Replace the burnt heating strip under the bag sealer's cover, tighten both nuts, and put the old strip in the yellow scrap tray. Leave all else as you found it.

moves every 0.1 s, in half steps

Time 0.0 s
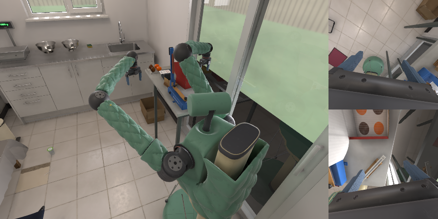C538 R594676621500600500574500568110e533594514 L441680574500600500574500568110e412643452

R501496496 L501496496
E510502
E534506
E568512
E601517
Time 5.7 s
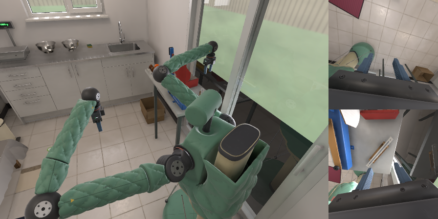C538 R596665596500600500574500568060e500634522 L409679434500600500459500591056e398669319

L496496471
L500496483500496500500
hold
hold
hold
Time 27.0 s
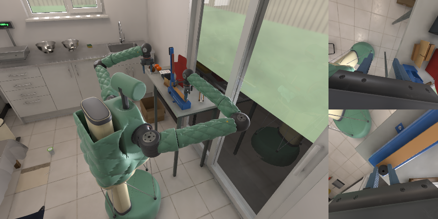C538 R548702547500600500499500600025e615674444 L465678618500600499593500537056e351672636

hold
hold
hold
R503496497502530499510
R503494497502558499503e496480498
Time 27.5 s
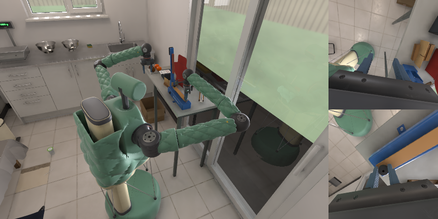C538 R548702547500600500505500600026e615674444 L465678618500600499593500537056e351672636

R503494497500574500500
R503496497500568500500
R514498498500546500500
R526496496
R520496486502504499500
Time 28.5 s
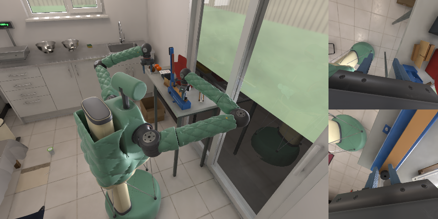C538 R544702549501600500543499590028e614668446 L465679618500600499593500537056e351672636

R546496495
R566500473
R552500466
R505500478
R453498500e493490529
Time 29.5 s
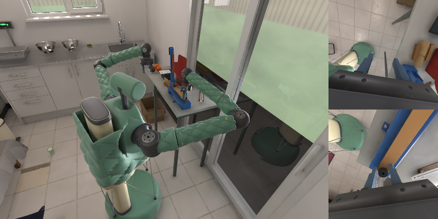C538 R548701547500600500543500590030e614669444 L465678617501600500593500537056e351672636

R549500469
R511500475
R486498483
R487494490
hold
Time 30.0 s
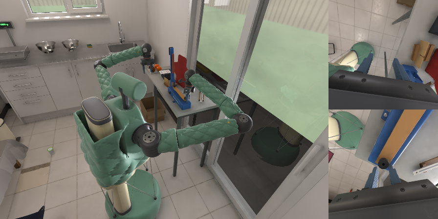C538 R552702544501600500543500590029e616670438 L465679618500600499593500537056e351672636

hold
R461494510e494492534
R436494523e486486564
R446494530e488494563
R493494519e496506527
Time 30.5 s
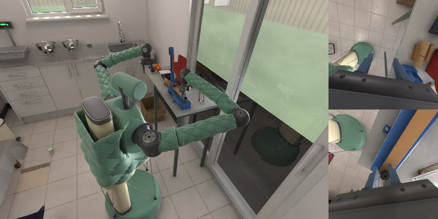C538 R544701549501600500543499590028e614668446 L465678618500600499593500537056e351672636

R546496495
R569498473
R552500466
R506500476
R452498502
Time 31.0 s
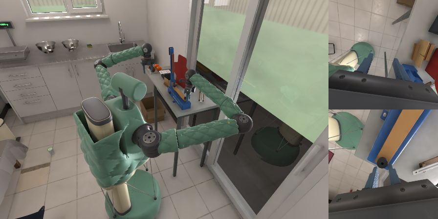C538 R552702544500600500543500590029e615670438 L466678618500600499593500537056e351672636

R429494521e487482558
R448494528e488488554
R496494517
R547496494
R569500473
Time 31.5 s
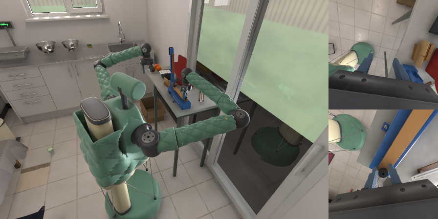C538 R548701547500600500543500590030e614668444 L465678617501600500593500537056e351672636

R551500467
R505500478
R452498499
R429494521e487482558
R451494526
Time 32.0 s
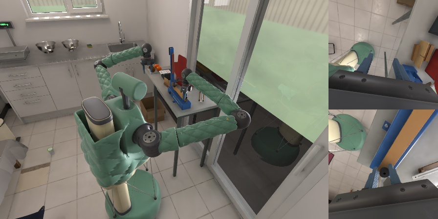C538 R544701548500600500543500590028e614668444 L465679619500600499593500537056e350672636

R496494517
R549496496
R569500473
R551500467
R502500477
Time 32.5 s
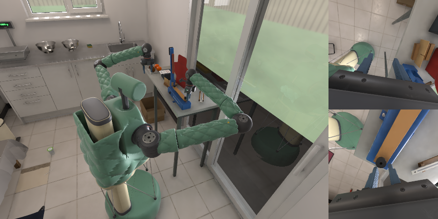C538 R553701545499600500543500590028e615670438 L466678617500600500593500537056e351672636

R450496500
R429494521e487484558
R451496526
R500494516
R550496494
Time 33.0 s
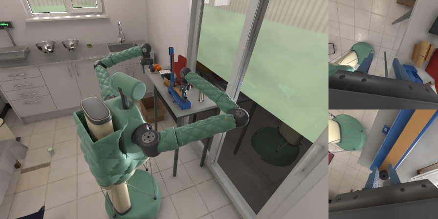C538 R544701549501600500543500590028e614668446 L465678618501600499593500537056e351672636

R569500473
R548500470
R500500479
R449496499e493488529
R430494520e488486557
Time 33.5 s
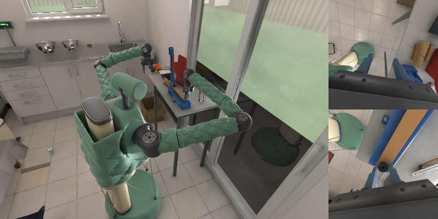C538 R548701546500600500543499590030e615669440 L466678618500600499593500537056e351672636

R453496524e488492554
R497496515e497506524
R529496497e503510495
R530500480
R521500482
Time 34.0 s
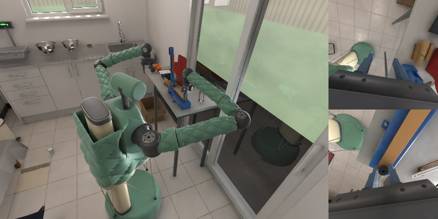C538 R548701547500600500543500590028e614668443 L466678617500600500593500537056e351672636

R506500492500500500487
hold
hold
hold
R499496498500496500500
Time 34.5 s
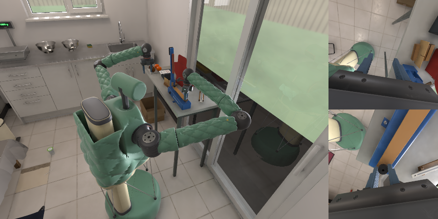C538 R548701547500600500543500590025e614669442 L465678618500600499593500537056e351672636

R499496498500478500500
R499496498500460500500
R499496498501444502500
R497494497501438502500e502522512
R497494497501448502500
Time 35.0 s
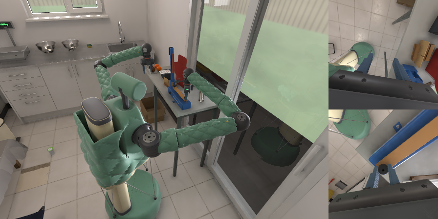C538 R548701547500600500504500600025e615672443 L466678618500600499593500537056e351672636

R497492497502464499500e498492501
R499494496500480500500e497486500
R499494496
hold
hold
R499484498
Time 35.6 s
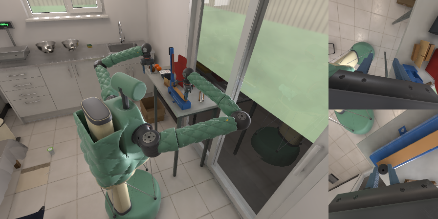C538 R548700547500600500491500600025e615670443 L465678618500600499593500537056e351672636

R496472498
R482466497502498499500
R463474497502496499500
R438496498500492500500
R423526499500490500500
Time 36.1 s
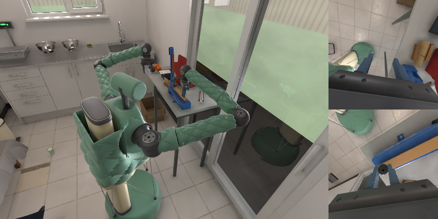C538 R541695547500600500489500599025e613666447 L465678618500600499593500537056e351672636

R428564498500490500500e496526548
R446588498501492502500e500542537
R471594496e505554522
R485588494e506556516
R495564497500500500500e506540508
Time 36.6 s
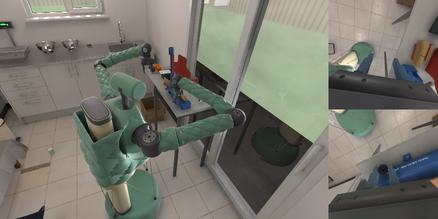C538 R530715547500600500483500599025e613675454 L466678618500600499593500537056e351672636

R497544497
R499524498
R500512497
R500504497
hold
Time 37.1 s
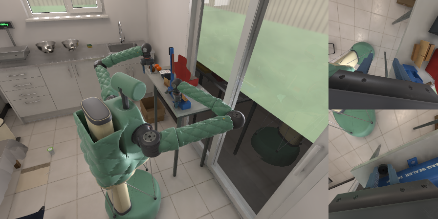C538 R529722547500600500483500599025e614679455 L465678618500600499593500537056e351672636

hold
hold
R500498497500500500518
R500496497
R500492497
R500484497
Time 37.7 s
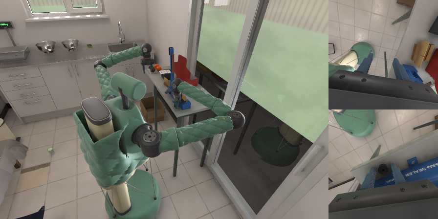C538 R529722547500600500483500599043e614679455 L465678618500600499593500537056e351672636

R499462496
R499438498500504500500
R498414510500516503500
R497400521500532506500e485446516
R494410536501554510500e483448520
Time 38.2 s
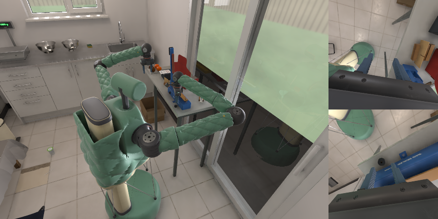C538 R529706549498600500494500600043e612670456 L465678618500600499593500537056e351672636

R493432551502572512500e483456523
R494456560503586513500e485470526
R493474563506590513500e487474522
R495486565509592514500e488480520
R496490566510594512500e486476520
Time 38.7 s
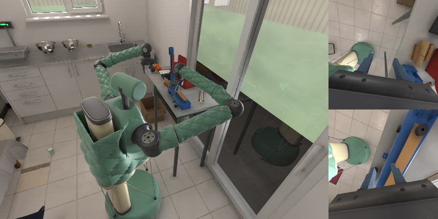C538 R528696563490599507555500583043e608660460 L465678618500600499593500537056e351672636

R497490568513592510500e483472523
R499490567514592507500e481470527
R499490567515592506500e476462531
R500492565515592503500e470456536
R503492566517592499500e461448544
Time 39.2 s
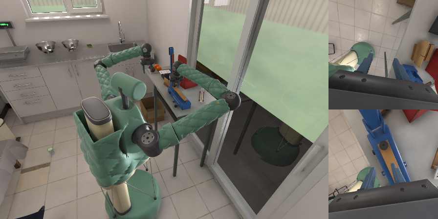C538 R527694583498597526600500508043e602649466 L465678618500600499593500537056e351672636

R505492561516590497500e455448549
R504490551514576498500e455452549
R502492540512562498500
R504492526507542496500
R500496513505526496500
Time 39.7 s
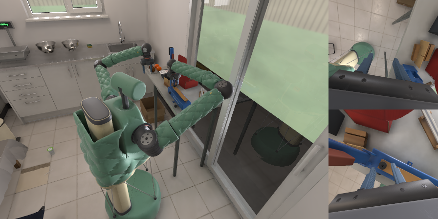C538 R528693596518593531586500449043e592637476 L465678618500600499593500537056e351672636

R501496504503514497500
R501496502502508499500
hold
R499498498500502500500
hold
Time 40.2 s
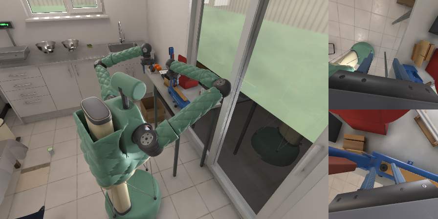C538 R529693597522593530582500442043e590635477 L465678618500600499593500537056e351672636

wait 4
R500496497
hold
hold
R500496497
hold
R500498497500500500494
R499510496
R500524497
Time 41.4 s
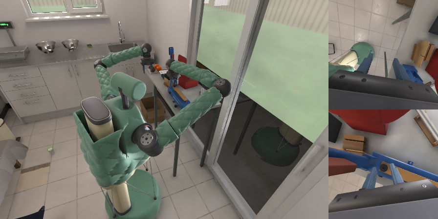C538 R529693597522593530582500442037e590636478 L465678618500600499593500537056e351672636

R500532497503500500500
R500532497
R500526497e502516512
R499516496
R497504497
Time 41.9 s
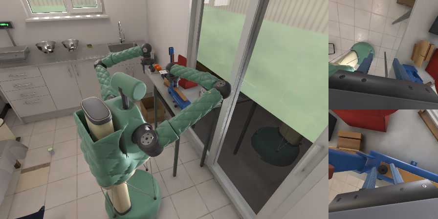C538 R529701597522593531582500442037e591639478 L465678618500600499593500537056e351672636

hold
R500498497500500500478
hold
hold
hold
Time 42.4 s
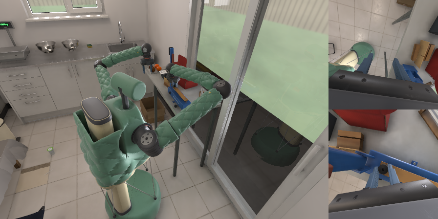C538 R529701597522593531582500442025e591639478 L465678618500600499593500537056e351672636

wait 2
R500496497500476500500
R500496497500448500500
R500496497500422500500e540560479
R500496497500408500500
R499496496500400500500
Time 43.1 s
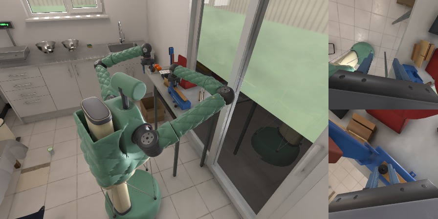C538 R528701597505593537599500487025e599649473 L466678618500600499593500537056e351672636

R499496496500398500500e535584494
R497496497502400499500
R497496497502402499500
R499496496502410499500e507572530
R499496496503424500500
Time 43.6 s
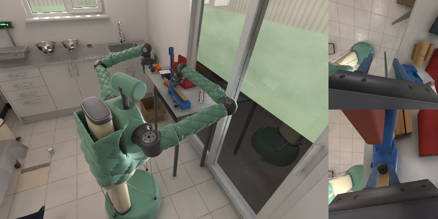C538 R528701597477593529579500562025e605668474 L465678618500600499593500537056e351672636

R499496496503452500500
R500496497500478500500
R500496497500494500500
hold
R500496497500502500510
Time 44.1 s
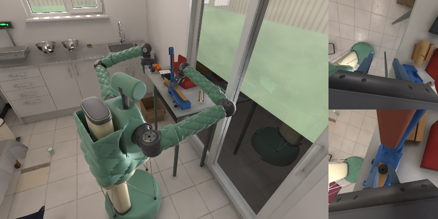C538 R528701597469593522558500582025e605672476 L465678618500600500593500537056e351672636

R500496497500522500500e499486496
R502496496500550500500
R503496497500568500500
R500496497500572500500
R509498489500554500492e494464490
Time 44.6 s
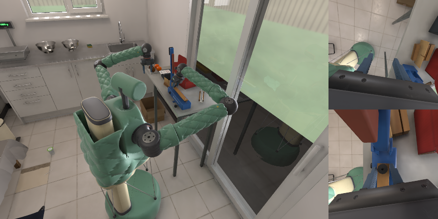C538 R528701597481593532586500551035e605664472 L465678618500600499593500537056e351672636

R523496478
R515496471500506500500
R498496476
R475496508
R461498546e470496567
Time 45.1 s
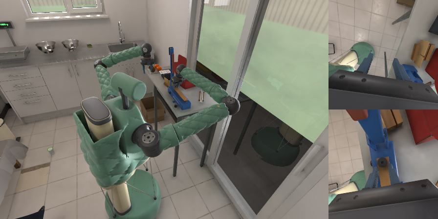C538 R529701594484593534591500541029e605661469 L466678618500600500593500537056e351672636

R474498553
R499496530
R529496481
R542496441
R529496439e522510452
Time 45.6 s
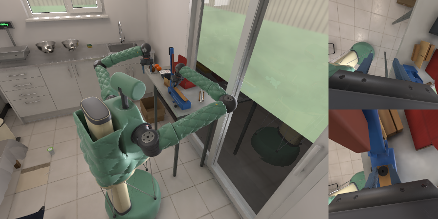C538 R529701597484593534591500542029e605662471 L465678618501600499593500537056e351672636

R502496465e506498485
R470496515e484494537
R454498554e470498573
R474498556e475504560
R502498527
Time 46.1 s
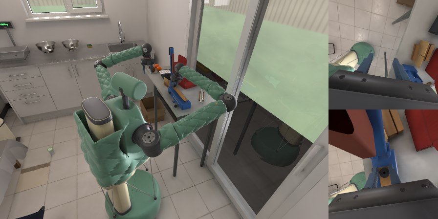C538 R526701601485593534591500541028e602660476 L466679618500600499593500537056e351672636

R530496477
R543494437
R531494437
R500496466e504498489
R479498491
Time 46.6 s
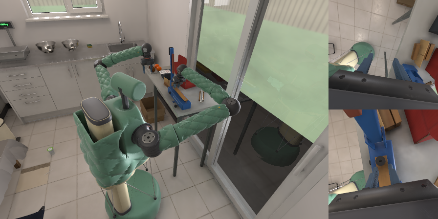C538 R531700592484592534591500542027e606662467 L466678617500600500593500537056e351671636

hold
R493496498
hold
R496496498
R484496521
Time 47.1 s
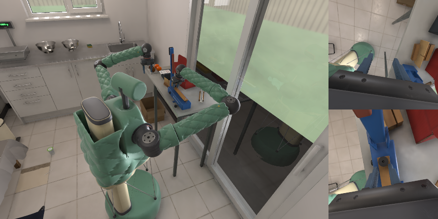C538 R529701592485593534591500541028e605660468 L466678618500600499593500537056e351672636

R470496554
R476494555
R500496528
R529496478e515514477
R543496440e529516444
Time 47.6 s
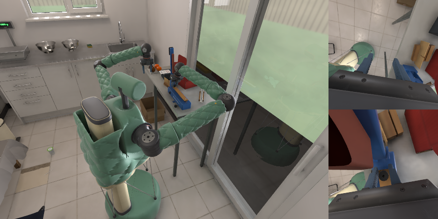C538 R527701602485593534591500542029e603661474 L465679619501600499593500537056e351672636

R529496439e522510452
R500496466e505502488
R470496515
R456498556
R474496556
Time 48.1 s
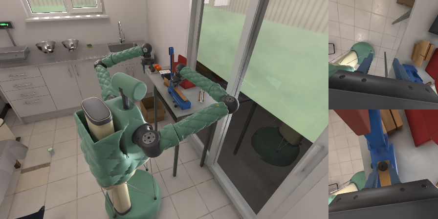C538 R528701598485593534591500541029e603660473 L466678618500600499593500537056e351672636

R502496527
R530496477e515514477
R543496437e527512445
R531496437
R500496466
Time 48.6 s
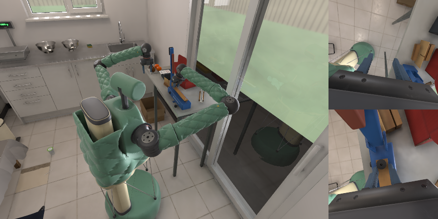C538 R531700593484593534591500542027e606661467 L465678617500600500593500537056e351671636

R469498516
R457498555
R476496555e474502562
R502496524e493508522
R530496477e515514477
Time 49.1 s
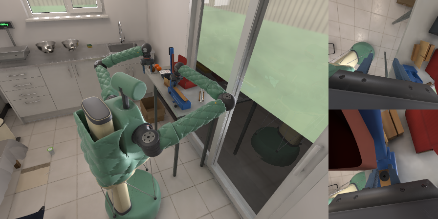C538 R527700602485593534591500542027e602660476 L465679619501600499593500537056e351672636

R542496438e529516444
R531496437
R498496467
R467498517
R456498556
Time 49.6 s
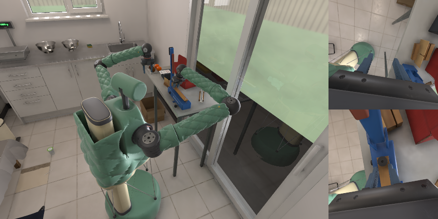C538 R529700594484593534591500542029e605660469 L466678618500600500593500537056e351672636

R476498555
R504498523
R533496474e515512477
R543494437e527510445
R528498440e522508452
